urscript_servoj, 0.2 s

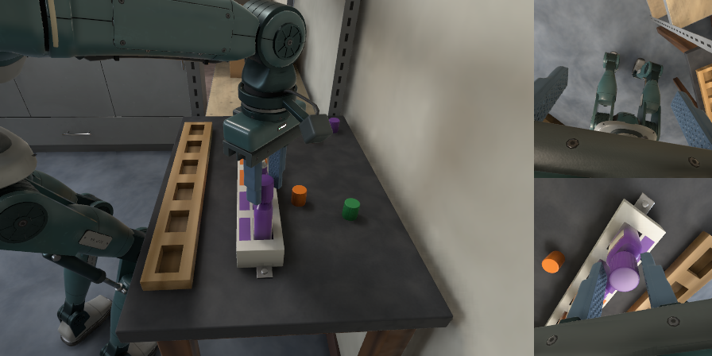R joints 78 136 -90 115 -86 79 -107, 111 -587 124, 0 0 -100, -100 8 0, 38. L joints 151 25 -120 87 -37 97 -130, 398 124 439, 0 0 -100, 0 -100 0, 110. Torso joints 371. Base. Camera -197 -791 420, 67 44 -60, 56 -83 3
servoj([1.3599, 2.3741, -1.5727, 1.9995, -1.4927, 1.3750, -1.8693]) # right
rq_move(168) # right
servoj([2.6346, 0.4318, -2.0908, 1.5097, -0.6536, 1.6948, -2.2657]) # left
rq_move(0) # left
set_torso([0.371])
set_base([0.000, 0.000, 0.0000])

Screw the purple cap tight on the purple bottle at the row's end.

servoj([1.3710, 2.3747, -1.5763, 2.0004, -1.4990, 1.3822, -2.3046]) # right
set_base([0.000, 0.000, -0.0001])
